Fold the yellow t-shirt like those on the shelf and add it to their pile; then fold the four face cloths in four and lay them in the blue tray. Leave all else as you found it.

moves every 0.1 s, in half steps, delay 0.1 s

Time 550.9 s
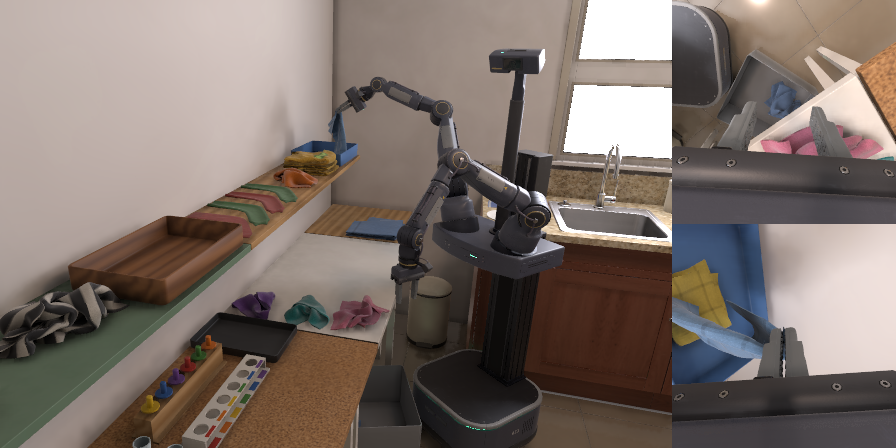C519 R500566848417550525452413512003e618565808 L561705635500600500414500449055e603594675

R504458500502500521500
R504482498
R504496498
hold
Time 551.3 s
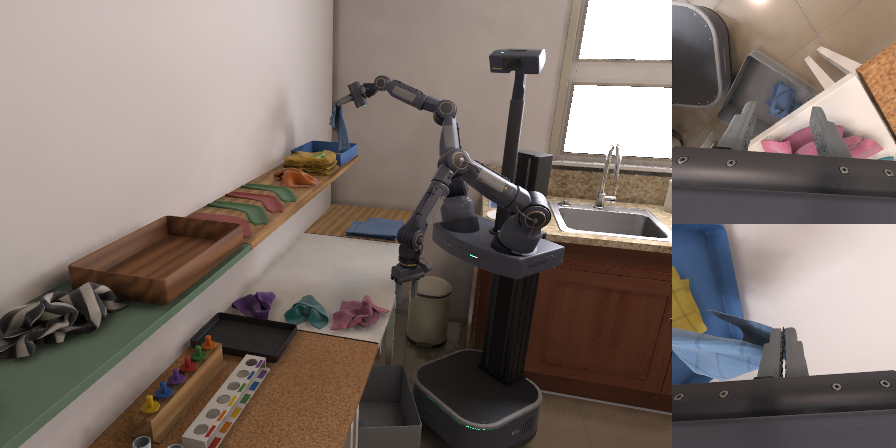C519 R500561848413542525460409511003e620565808 L561705635500600500414500449055e603594675

hold
hold
hold
hold
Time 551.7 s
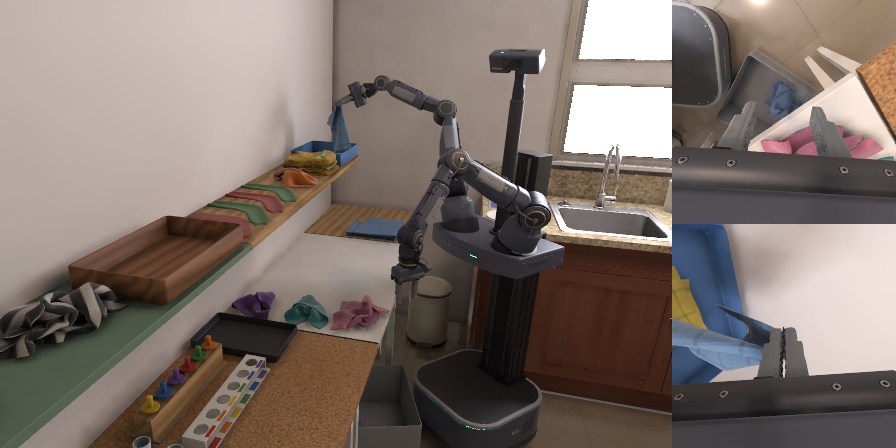C519 R500561848413542525460409511003e620565808 L561705635500600500414500449055e603594675

hold
hold
hold
hold
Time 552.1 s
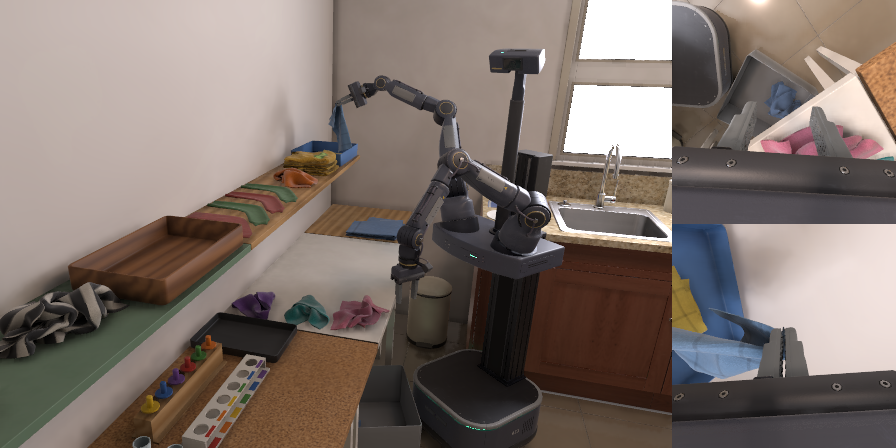C519 R500561848413542525459409511003e620565808 L561705635500600500414500449055e603594675

hold
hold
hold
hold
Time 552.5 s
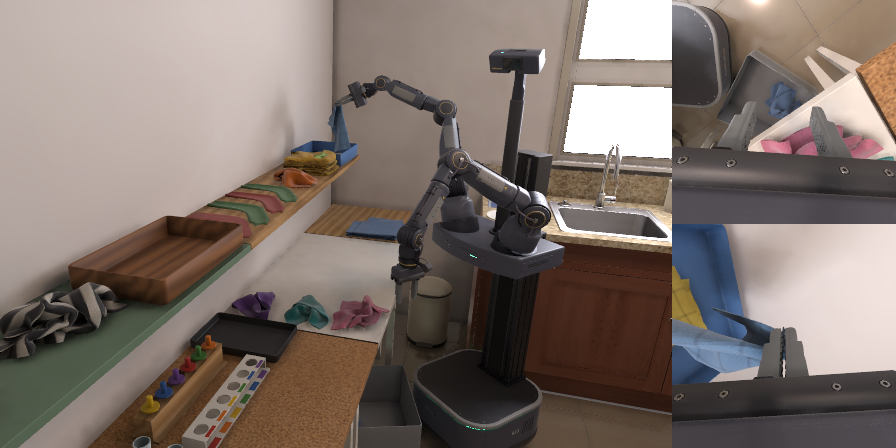C519 R500561848413542525459409511003e620565808 L561705635500600500414500449055e603594675

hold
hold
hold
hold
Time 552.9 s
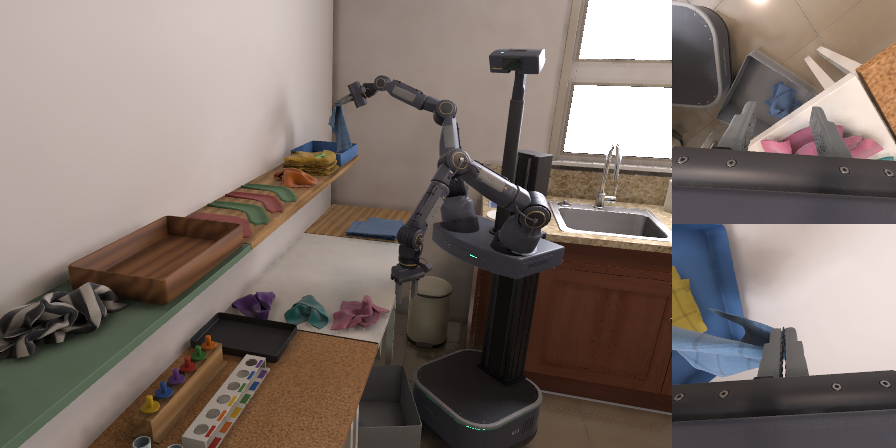C519 R500561848413542525459409511003e620565808 L561705635500600500414500449055e603594675

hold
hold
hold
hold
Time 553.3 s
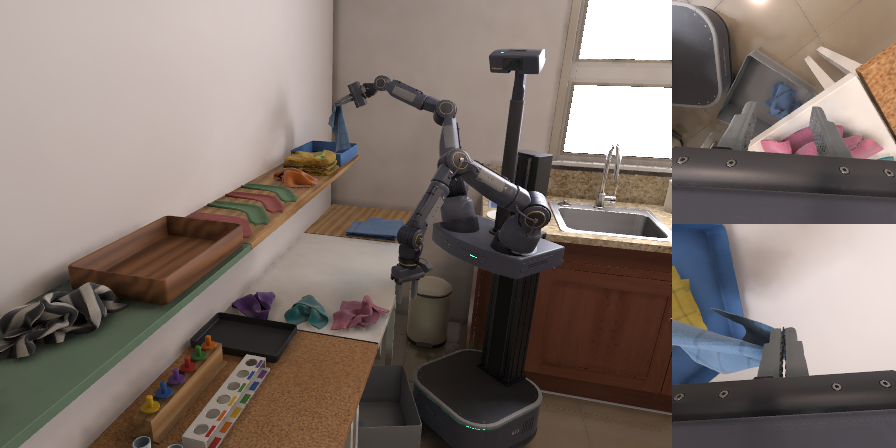C519 R500561848413542525459409511003e620565808 L561705635500600500414500449055e603594675

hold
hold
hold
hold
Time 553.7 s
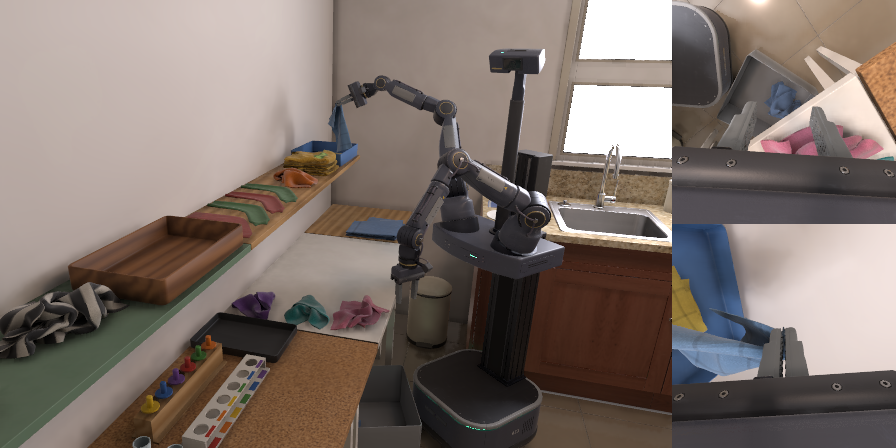C519 R500561848413542525459409511003e620565808 L561705635500600500414500449055e603594675

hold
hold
R509496496
R530494479499500498500e529498501
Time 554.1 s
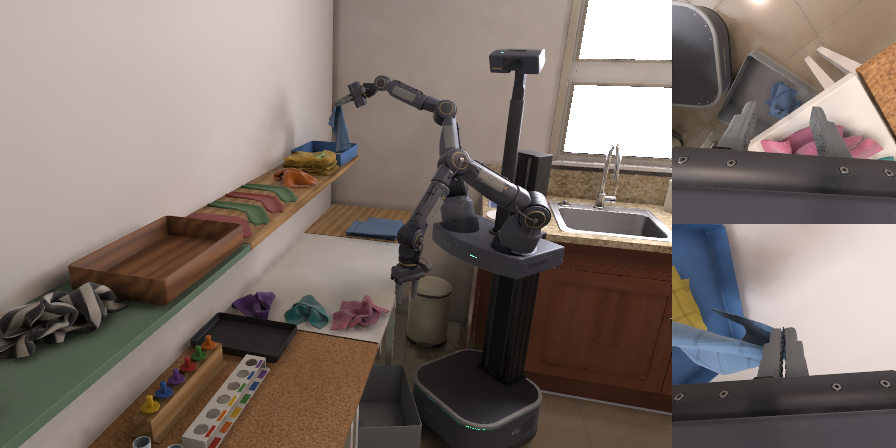C519 R501560848413542525459409512003e620565808 L561705635500600500414500449055e603594675

R556490459e555496496
R576486444498500496500e574498495
R581486439
R580486438498500496500
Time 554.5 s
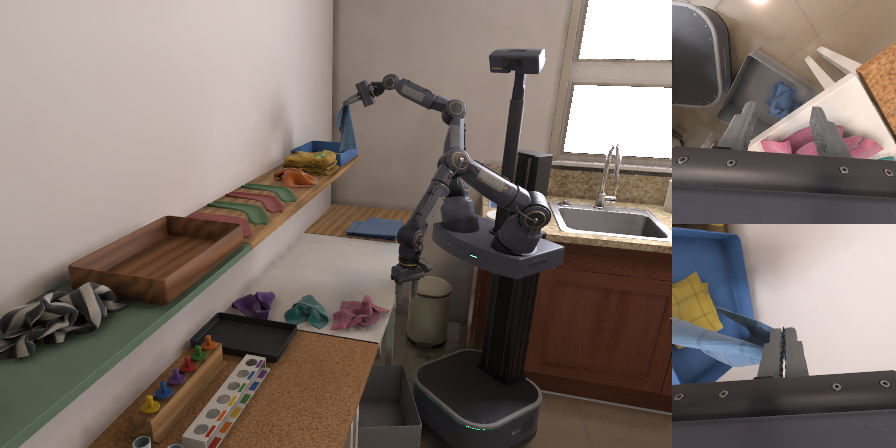C519 R515558837414544525458410512003e634564807 L561705635500600500414500449055e603593675

R582486437498500496500
R582486437498498496500
R582486437498498496500e562516497
R566506435502494490500e543514499
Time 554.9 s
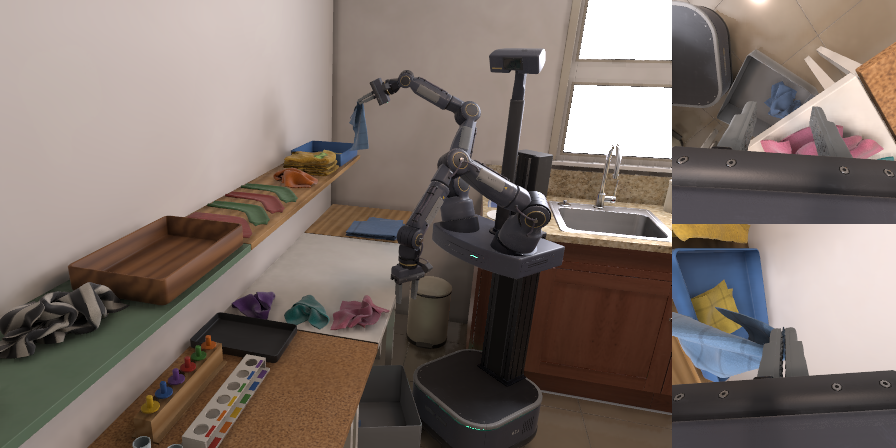C519 R529556826415546525456411513003e648567805 L561705635500600500414500449055e602594675

R540532431507490482500e519508498
R522550425511484474500
R520552424512482471500
R520552424511482474500
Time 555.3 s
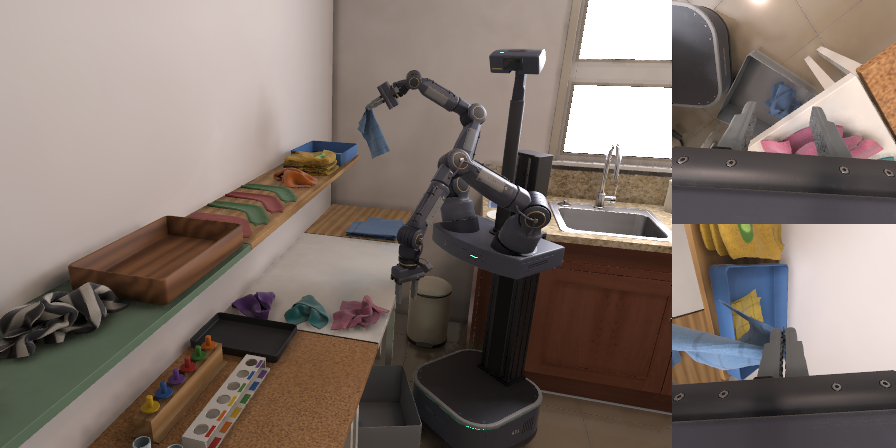C519 R535564811421557521442419502003e650568805 L561706635500600500414500449055e603594675

R521552426511484474500
R521552426511484474500
R521552426512484473500
R521550428511484476500
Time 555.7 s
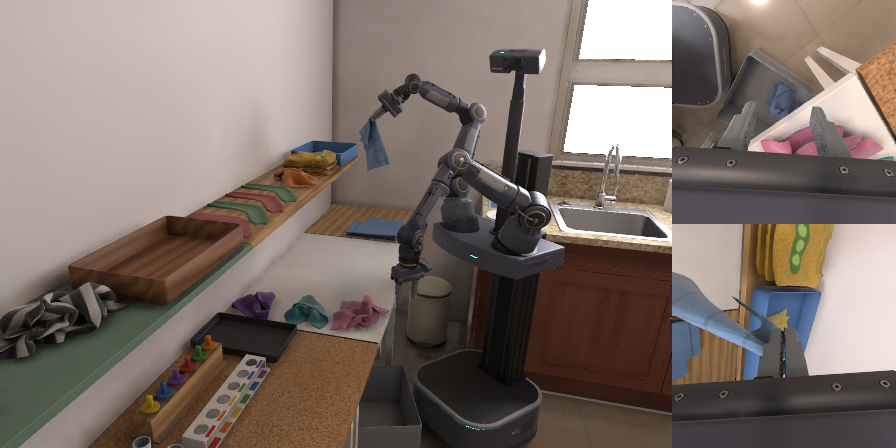C519 R538575796430570517428431489003e649566803 L561705635500600500414500449055e603594675

R521550428511484474500e478492500
R523550427511482474500
R521550428512482473500
R520560435509480475500
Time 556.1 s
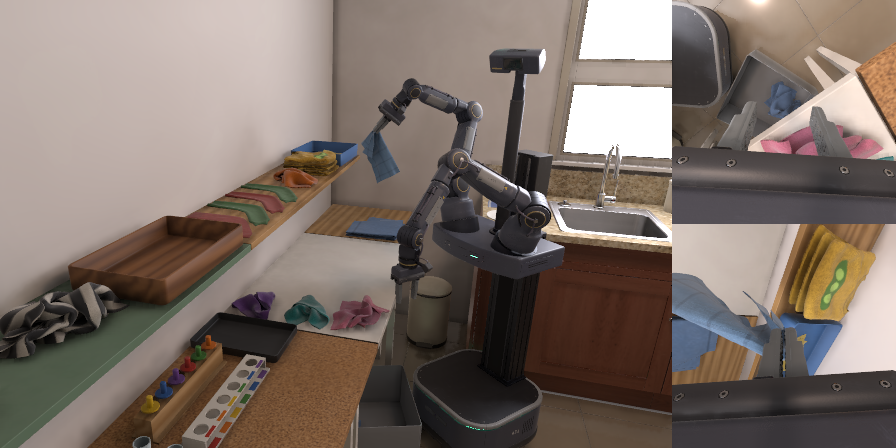C519 R542586782442580516419447474003e644564802 L561705635500600500414500449055e603594675

R518572445504476474500
R516580452502474475500
R515584454502472475500
R515582454501472476500
